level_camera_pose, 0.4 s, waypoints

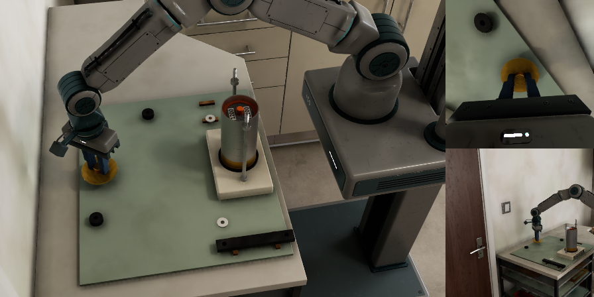R -277 1003 800, 0 100 0, -90 0 44, 23. Base. Camera 1059, 0 76 65, 100 0 0
R431751450500600500410500544023 B500500500

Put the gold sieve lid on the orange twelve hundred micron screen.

R456725452500600500410500544000
